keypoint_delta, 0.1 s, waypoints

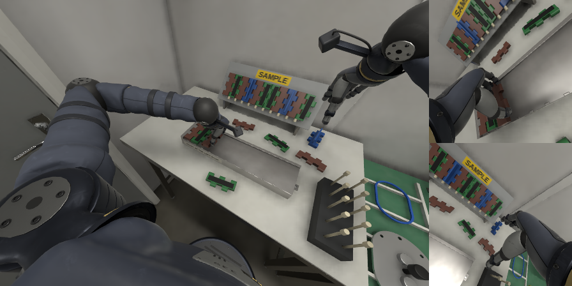R 319 248 340, 0 100 0, 48 0 88, 96, tips 15 -12 123, 21 106 124, 4 106 125, -13 107 122, -28 104 102. L 14 447 406, -15 99 2, -53 -6 -84, 41, tips 15 -8 125, 15 -83 125, 6 -45 63, -10 -43 56, -22 -42 51. Base. Head 29 50. Camera 521, 0 76 65, 100 0 0

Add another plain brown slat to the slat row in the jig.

R500500500 L500508500508500514491498488t501481499i502519498m500500500r500500500l500500500 B500500500
